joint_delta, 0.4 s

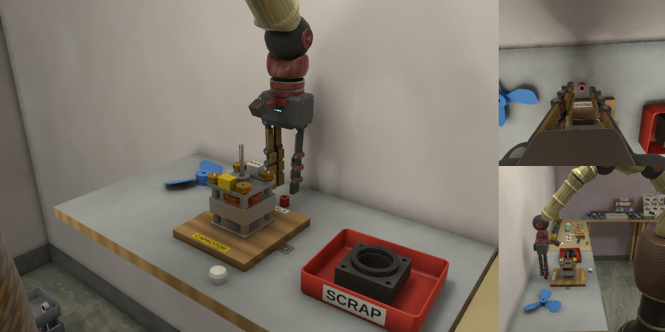R joints -16 46 30 62 0 42 3, 704 196 56, 0 0 -100, 23 -97 0, 33. Torso joints 313. Camera 171 -415 422, 54 75 -38, 80 -59 -1

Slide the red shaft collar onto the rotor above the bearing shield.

R501521503489500487499500
